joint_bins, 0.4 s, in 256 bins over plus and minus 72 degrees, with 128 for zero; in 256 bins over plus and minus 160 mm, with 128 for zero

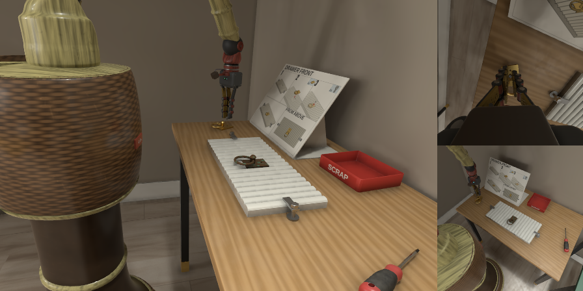R joints -49 45 25 80 0 31 10, 446 475 40, -1 -1 -100, 63 -77 0, 8. Torso joints 363. Base. Camera 430 -694 358, -2 93 -37, 100 3 4

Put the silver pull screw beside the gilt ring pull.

128 129 128 127 128 128 128 11 128 128 128 128
